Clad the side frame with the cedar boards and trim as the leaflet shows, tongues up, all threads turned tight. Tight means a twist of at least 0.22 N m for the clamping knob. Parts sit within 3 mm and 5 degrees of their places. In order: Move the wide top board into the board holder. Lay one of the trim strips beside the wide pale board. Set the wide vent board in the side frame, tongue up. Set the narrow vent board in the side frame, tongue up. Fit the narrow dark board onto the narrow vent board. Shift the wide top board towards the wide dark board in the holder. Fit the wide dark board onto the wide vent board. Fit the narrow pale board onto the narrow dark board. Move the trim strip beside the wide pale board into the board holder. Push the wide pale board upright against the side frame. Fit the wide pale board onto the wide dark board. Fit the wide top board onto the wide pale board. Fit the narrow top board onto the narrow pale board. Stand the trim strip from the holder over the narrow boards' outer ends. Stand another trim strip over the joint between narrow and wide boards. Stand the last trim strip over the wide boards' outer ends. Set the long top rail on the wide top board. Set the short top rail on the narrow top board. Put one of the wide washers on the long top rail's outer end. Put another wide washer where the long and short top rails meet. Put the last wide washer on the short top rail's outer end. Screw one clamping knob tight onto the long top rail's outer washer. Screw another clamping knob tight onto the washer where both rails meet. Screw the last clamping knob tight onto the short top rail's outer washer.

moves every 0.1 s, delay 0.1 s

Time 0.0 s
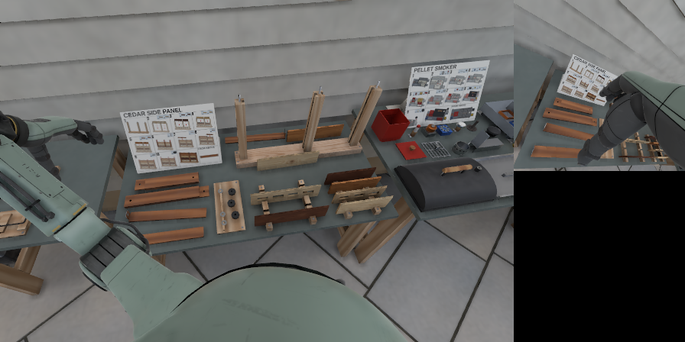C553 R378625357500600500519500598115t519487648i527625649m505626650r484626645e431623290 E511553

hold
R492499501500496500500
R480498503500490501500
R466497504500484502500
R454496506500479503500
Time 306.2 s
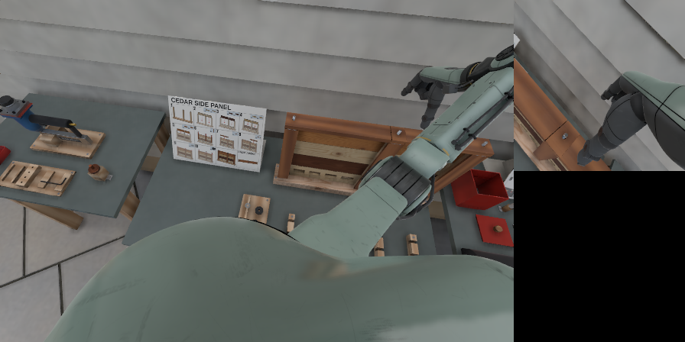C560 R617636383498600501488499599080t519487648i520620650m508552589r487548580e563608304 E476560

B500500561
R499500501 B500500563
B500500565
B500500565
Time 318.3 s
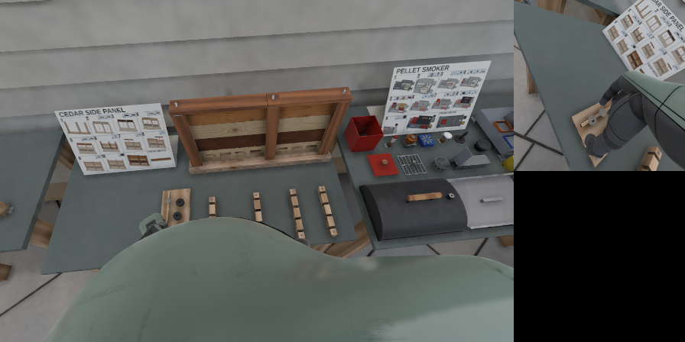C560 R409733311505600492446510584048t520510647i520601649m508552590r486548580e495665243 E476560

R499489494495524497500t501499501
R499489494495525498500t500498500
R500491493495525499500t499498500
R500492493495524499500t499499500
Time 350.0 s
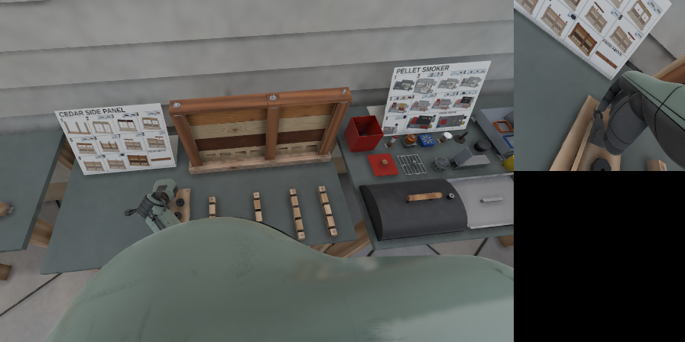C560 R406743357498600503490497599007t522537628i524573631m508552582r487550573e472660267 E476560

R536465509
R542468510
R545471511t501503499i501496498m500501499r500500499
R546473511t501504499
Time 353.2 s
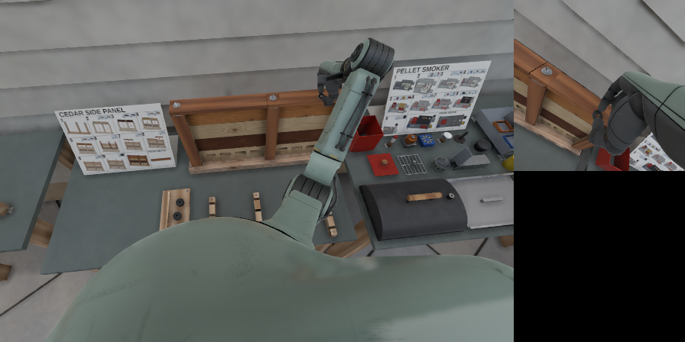C560 R556643403498600502489498599007t522537629i524573631m508553578r487551570e530633309 E476560

R539487529
R535497526
R527508520
R514517511
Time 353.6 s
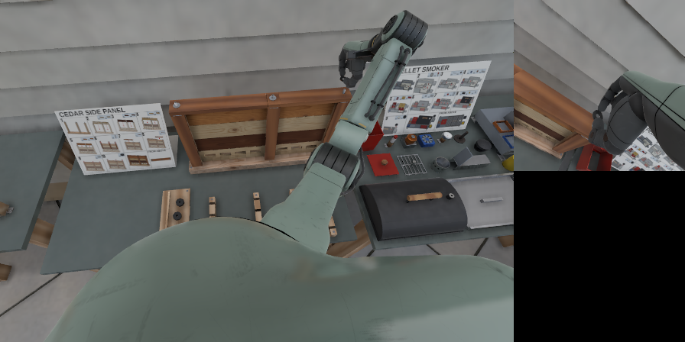C560 R573638415497600502489498599007t522537629i524573631m508553578r487551570e540616318 E476560

R504519504
R499512501
Rt501503499i500497499
Rm500500502r500499501
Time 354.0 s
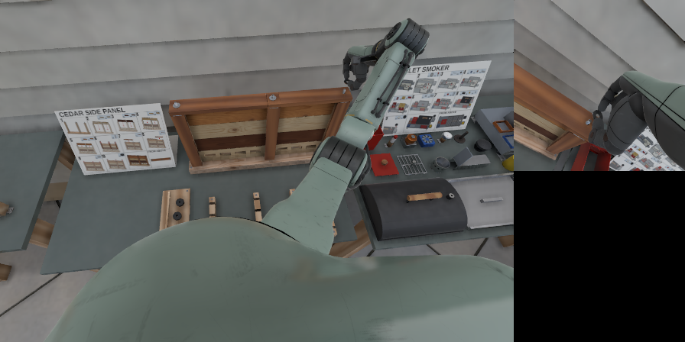C560 R577644418498600502490497599007t522537629i524573631m508553578r487551570e542614319 E476560

Rm500500503r500499502
R500504500
R501512500m500500502r500500502
R501518500
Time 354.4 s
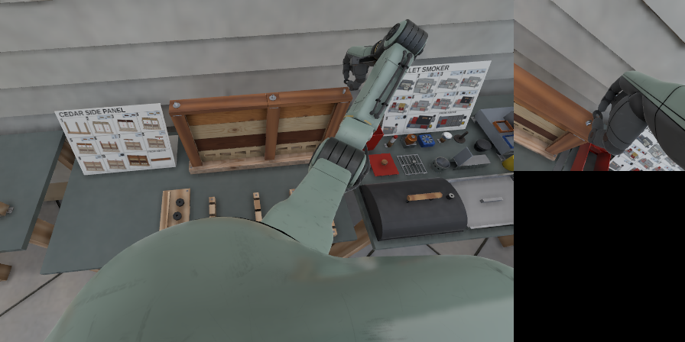C560 R577645419498600503490497599007t523537629i524573631m508553581r487550572e542615318 E476560

R501517500
R500512500
R500506500
R500503500
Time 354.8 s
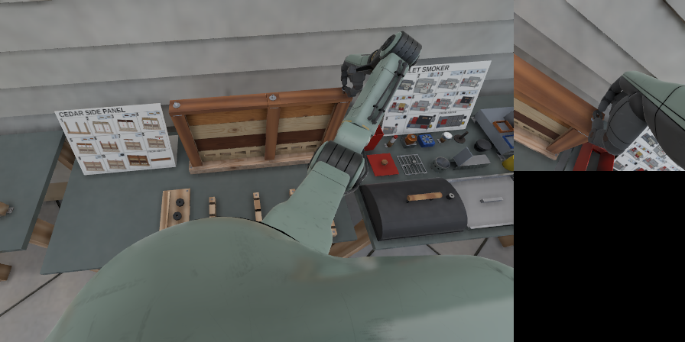C560 R577652419498600503490497599007t523537629i524573631m508553582r487550573e541616317 E476560

R500502500
R500502500
hold
hold
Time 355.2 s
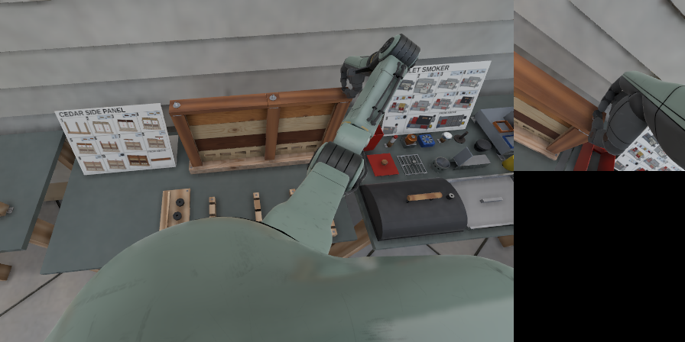C560 R577653419498600503490497599007t523537629i524573631m508553582r487550573e541616317 E476560

hold
R500505500
R500510500
hold
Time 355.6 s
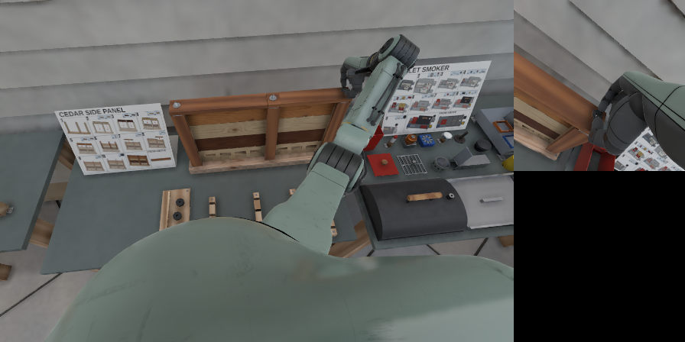C560 R577653419498600503490497599007t523537629i524572631m508553582r487550573e541617317 E476560

R499502500
hold
hold
Rt500502499i500499499
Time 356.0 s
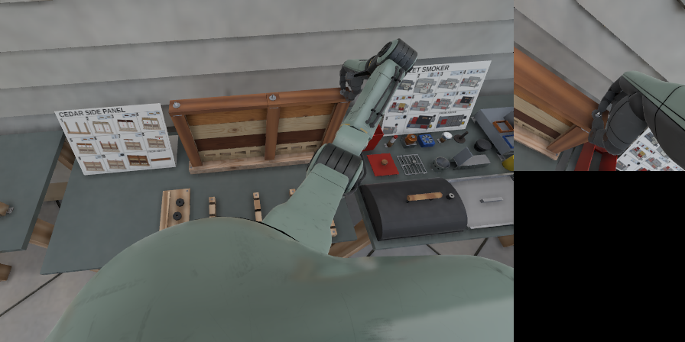C560 R577655419498600503490497599007t523537629i524572631m508553582r487550573e541617317 E476560

R499499500t500501500i500499500
Rt500499500i500501500
hold
Rt500498500i500502500
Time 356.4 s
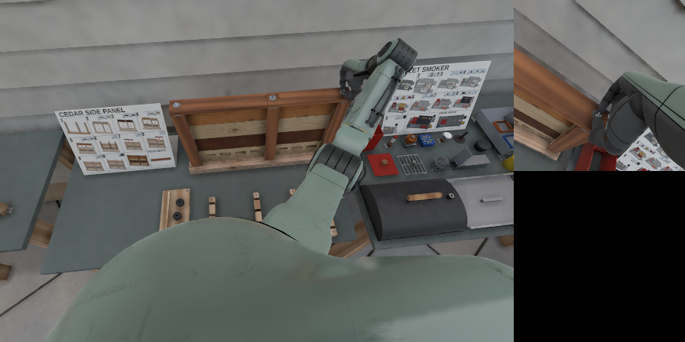C560 R577655419498600503490497599007t523537629i524572631m508553582r487550573e541617317 E476560

Rt500497500i499505500m500500503r500499502
Ri499505500m500499505r500499505
Rt500499500m500499506r500499505
R500492500r500499504
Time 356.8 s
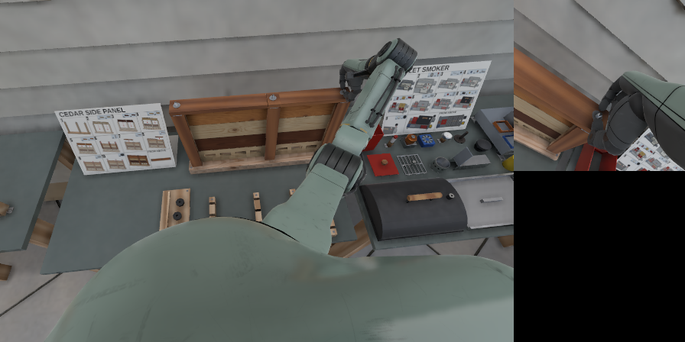C560 R577655419498600503490497599012t523534629i523577631m508552585r487549576e541617317 E476560

R500481500m500500503
R500475500
R500476499r500500501
R500484500
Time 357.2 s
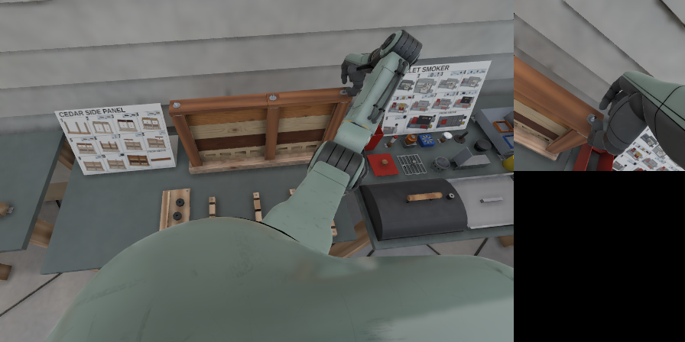C560 R577647419498600503490497599012t523534629i523578631m508552589r487548579e542615318 E476560

hold
hold
R500500500
Rt500499502i499502503
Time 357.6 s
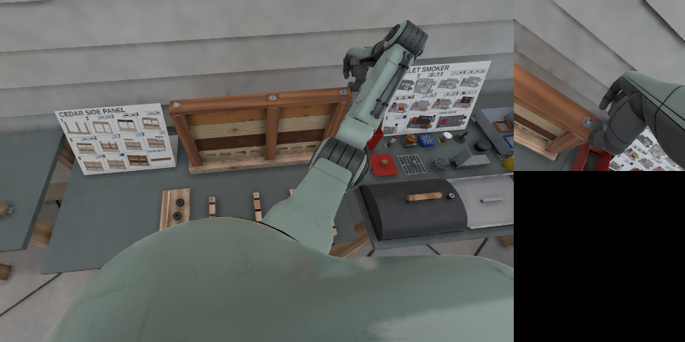C560 R577645419498600503490497599012t523534629i523578631m508552589r487548580e542614318 E476560

Rt500490512i497514514
Rt500477519i496531519
Rt498462516i498536513
Rt500468508i500527503
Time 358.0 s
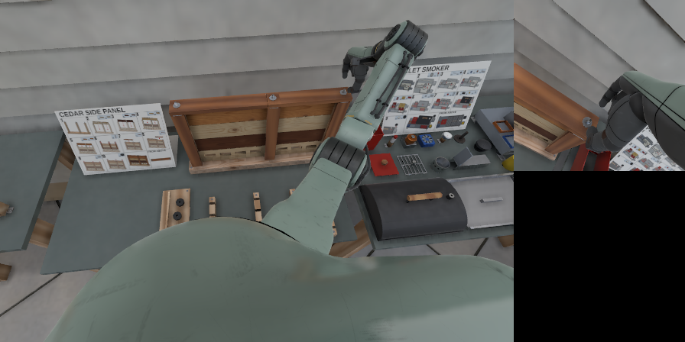C560 R577645419498600503490497599041t523517645i519603649m508552589r487548580e542614318 E476560

Rt498477500i501513499
Rt498490498i500507498
hold
Rt499501500i500499500
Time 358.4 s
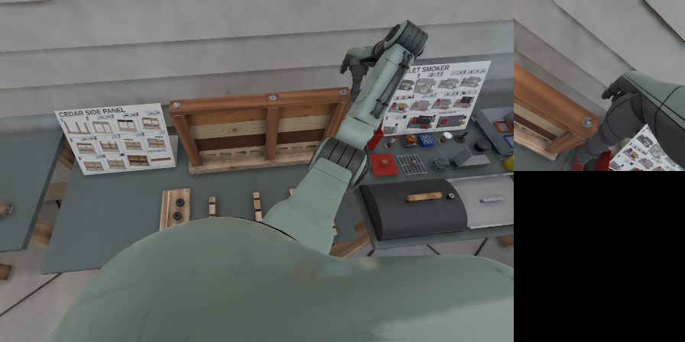C560 R577645419498600503490497599080t520488648i520622649m508552589r487548580e542614318 E476560

R492499495t500505501i500495501
R481497488500499500500t500508501i500493500
R471497481501498500500t500510500i500494499
R465496475501497500500t500510500i500495499
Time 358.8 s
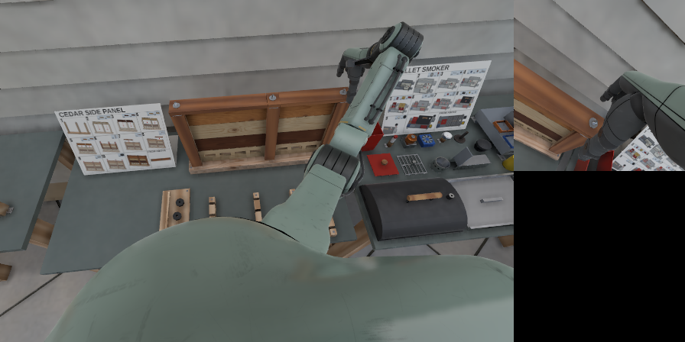C560 R570643414498600504489496599067t520496649i520612651m508552589r487548580e538621315 E476560

R463498471501497500500t500510500i500494499
R461499468500497501500t500510500i500492500
R459501465500497501500t500511500i500490500
R458503465500497501500t500511500i500489500
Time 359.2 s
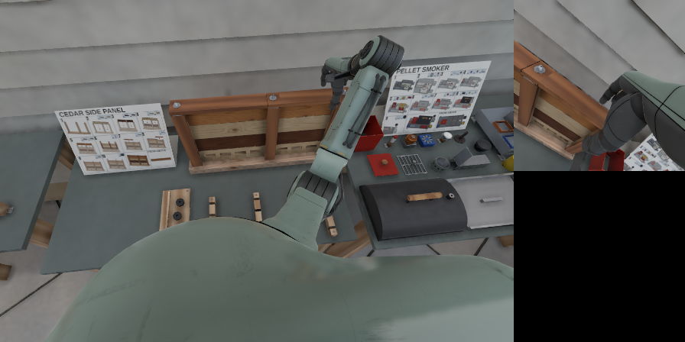C560 R555643403498600506485494599052t520508649i520605650m508552589r487548580e531633309 E476560

R457506465500496501500t500510500i500489500
R457509466499496501500t500510500i500489500
R457512468499497500500t500509500i500495500
R457515470499497500500t500502500i500495500
